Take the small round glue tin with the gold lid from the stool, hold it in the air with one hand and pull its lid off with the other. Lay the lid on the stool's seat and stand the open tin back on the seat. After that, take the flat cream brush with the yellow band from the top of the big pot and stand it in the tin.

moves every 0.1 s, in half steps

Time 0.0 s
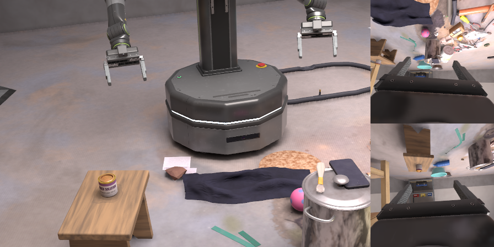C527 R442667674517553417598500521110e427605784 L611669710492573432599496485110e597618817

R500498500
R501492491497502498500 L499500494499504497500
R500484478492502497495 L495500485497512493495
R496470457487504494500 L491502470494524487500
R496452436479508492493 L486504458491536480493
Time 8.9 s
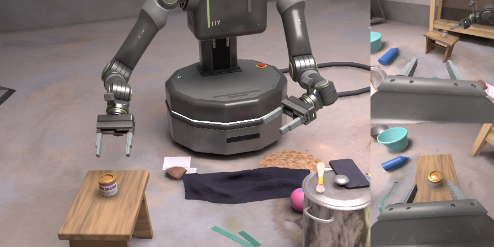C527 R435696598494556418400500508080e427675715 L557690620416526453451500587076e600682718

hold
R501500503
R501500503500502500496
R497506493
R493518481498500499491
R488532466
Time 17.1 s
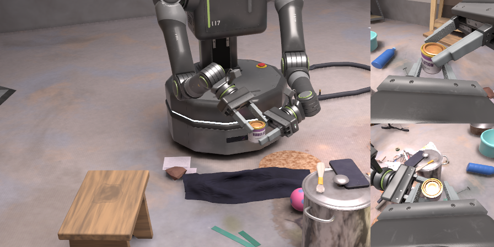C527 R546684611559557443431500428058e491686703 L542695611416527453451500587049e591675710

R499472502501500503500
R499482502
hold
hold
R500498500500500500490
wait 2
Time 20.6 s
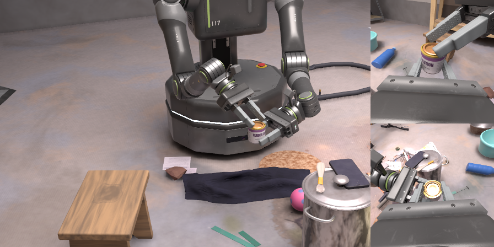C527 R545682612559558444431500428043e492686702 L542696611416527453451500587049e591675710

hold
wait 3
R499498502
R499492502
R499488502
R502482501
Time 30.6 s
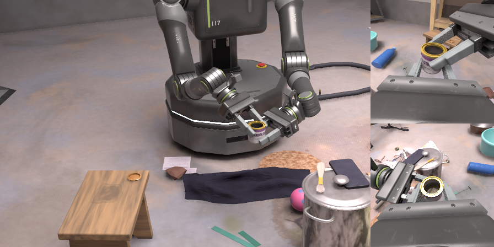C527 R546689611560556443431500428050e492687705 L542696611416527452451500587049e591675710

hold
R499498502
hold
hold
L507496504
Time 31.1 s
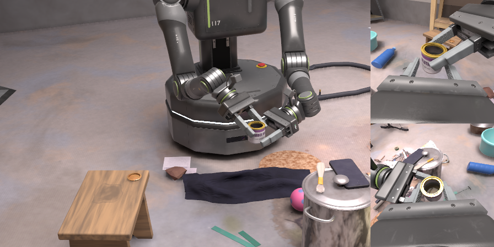C527 R546689611559557443431500428050e492687705 L542696611416527453451500587066e591675710

R500498500 L517492511
R498494503 L531486518
R493488507 L549482524501498498500
R479484510500502500500 L557480518503492495500
R461480509500506500500 L556480502504484493500
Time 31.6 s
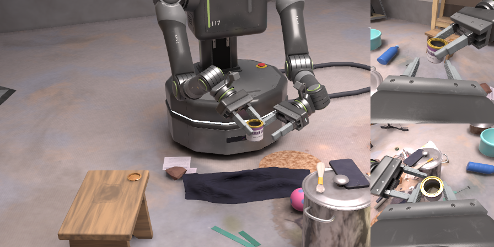C527 R544687612559557442430500429050e490688705 L552692615418529450448499585066e596680716

R439484499500510500500 L554482487506476490500
R419496486500516500500 L551486476509470487500
R405506475500522500500 L550488470509468487500
R398508470497526501500 L552494471509466489500
R396512469497526501500 L556498472510464492500
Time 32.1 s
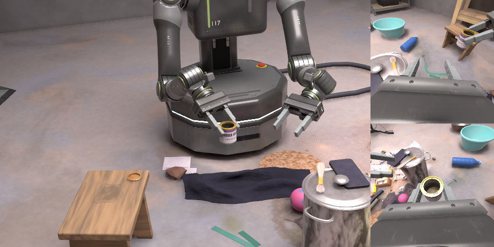C527 R521687607548557433419500441050e474689706 L567689609438542433427500568066e598681717

R395512468500526500500 L558504473510464492500
R395512468500526500500 L557508475509464494479
R395512468500526500500 L558514476510464495500
R395512468500526500500 L559518478510464495470
R395510468499526502500 L557518482508466495500
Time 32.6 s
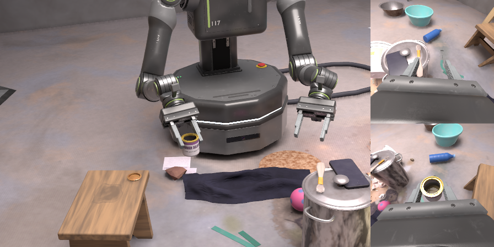C527 R492691598531557423407500463050e455686706 L583693602467552421408500539061e599680716

R395510471499524502500 L546516487505472496500
R395510471500524500500 L531512492504480498500
R395512471500526500500 L517506496503488499500
R395510471499526502500 L507502500
R395510471499526502500
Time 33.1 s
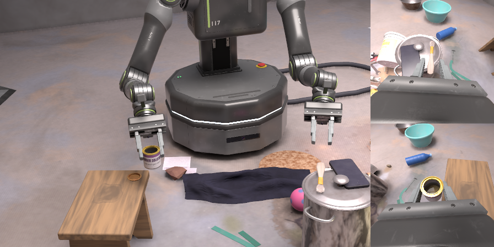C527 R462695590512557418401500486050e442679704 L591696599481555419403500523036e599680716

R395510471499526502500
R399514473499524502500
R411520476500520500500
R426530481500516500500
R446540487499510502500
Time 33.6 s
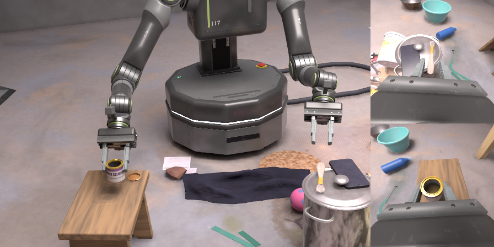C527 R436701582495557418400500506050e437673701 L591696599481555419403500523036e599680716

R467542493
R482538498
R493526500500500500500
R497514501
R502504501
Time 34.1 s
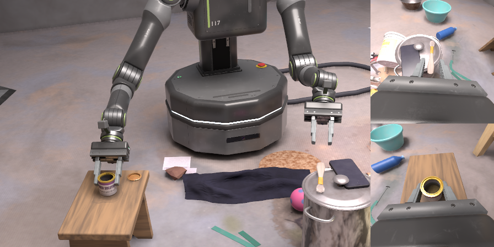C527 R431710581493556418400499508050e439673699 L591696599481555419403500523036e599680716

hold
hold
hold
R502498501500500500518 L500514496
L498534492499500502497
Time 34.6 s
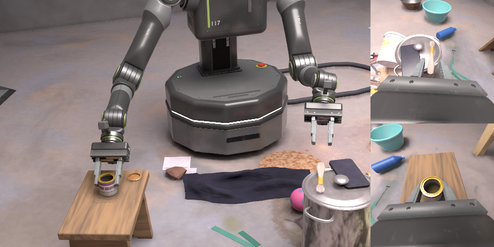C527 R431710581493556418400499508050e439673699 L591697599481555419403500523036e599680716

L495550485497500501500
L496560481497500501500
L496552481
L497538482
L497522486
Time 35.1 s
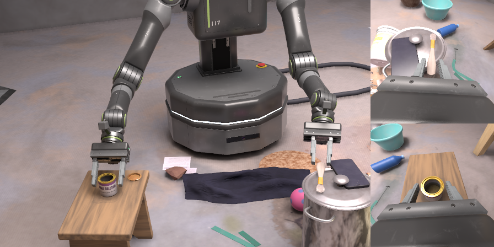C527 R431711581493556418400499508068e439673699 L590711594480554418403500524033e598676712

L499512494
L500504500
L500500500
hold
L499498502500500500467
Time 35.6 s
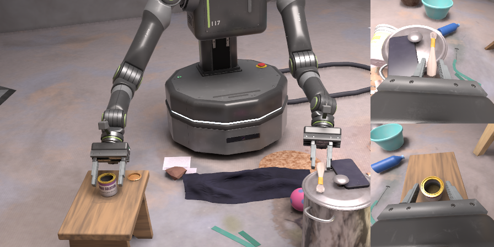C527 R431711581493556418400499508068e439673699 L589713593480554418403500523033e598675710

hold
hold
hold
hold
hold
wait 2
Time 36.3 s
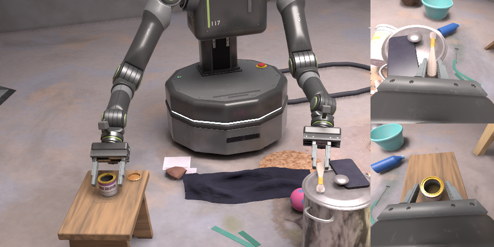C527 R431711581493556418400499508068e439673699 L589713593480554418403500523025e598675711

R500488507 L501488503
R501476517 L502476504
R502464530 L501458506
R504452538 L498446511502498504500
R511446538499498502500 L491436518508496510500
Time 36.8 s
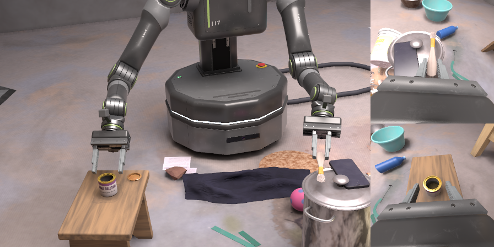C527 R432702588493556418400499508068e433674705 L589703595480555419403498522025e598677712

R522446536498492503500 L484432521512496515500
R542450527496486510500 L479434522518494521500
R560452517495480516500 L473442523523494524500
R575456510493474519500 L470460521524492525500
R581458507493472519500 L465472518525492528500
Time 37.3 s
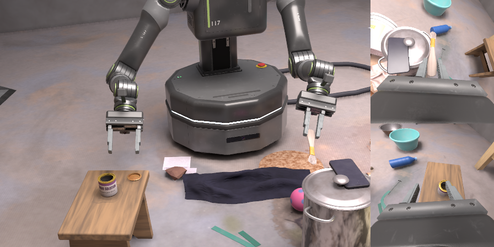C527 R447689593501552415401487491068e431676710 L582689600473565429404474513025e598675710

R586458507493472519500 L461482516528492530500
R586454510490470520500 L461488513530490531500
R587454513489470521500 L461490513528490530500
R587456516490472520500 L460488515527490532500
R588458518488472519500 L460488515527490532500
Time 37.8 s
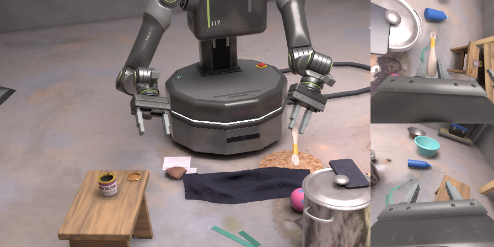C527 R471677597516545412412466467068e439680709 L571686604458572445416446492025e596669705

R589458521487472520500 L460486515527492532500
R590464522489472521500 L460486515528492530500
R592470523490472520500 L461486513528490530500
R595482525493472519500 L460486515528490530500
R597494526494472520500 L460486515527492532500
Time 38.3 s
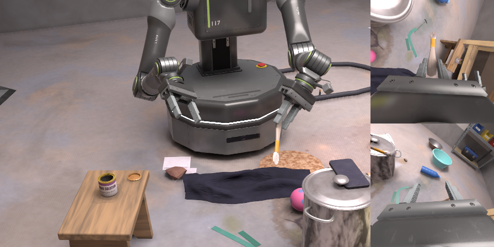C527 R496670603531542414432447450068e454686707 L559683608441570460437429468025e595664700

R596502528496470521500 L460486515527492532500
R592510530498470522481 L461484513528490530500
R590512534498470522500 L459482512530490531500
R586514533497470519472 L461484513527490532500
R580516535498472518500 L464484512526490531500
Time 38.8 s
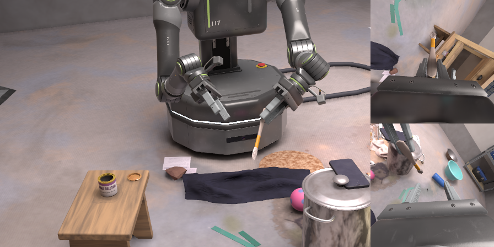C527 R521674611544547424460434436053e475691708 L548679611425560472463426443025e594660698

R570516535498474518500 L465486511525492528500
R551510528498480515500 L473486509519494519500
R531506518499486509500 L484490506511496512500
R515502510 L492496505505498508500
hold
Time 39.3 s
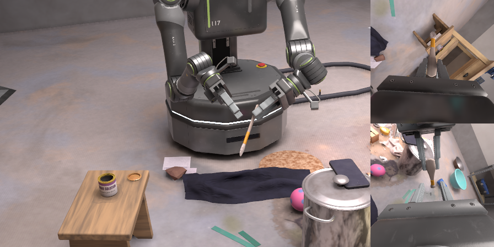C527 R531676617550551430476430432040e485692711 L543677612418552476476430433025e593660698

R500500500500500500500 L501498503500500500500
R500498500
L502498501
hold
R502502497500500500497
R510508488
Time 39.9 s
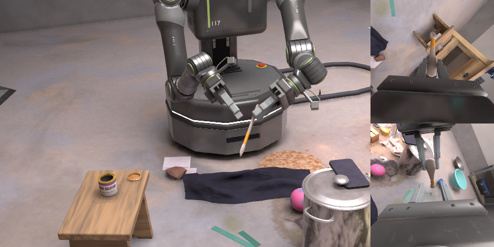C527 R531677616550551430476431432040e485692711 L543677612418552476476430433025e593660698

R518516476
R523524467502502501500
R525526464502502501491
R527524465
R520520472
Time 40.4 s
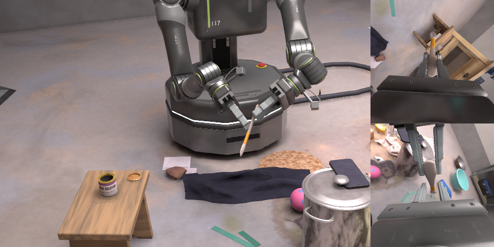C527 R538683607549552430475431432030e490689707 L543677612418552476476430433025e593660698

R514512483
R507506493
hold
R500498500
R500498500500500500470
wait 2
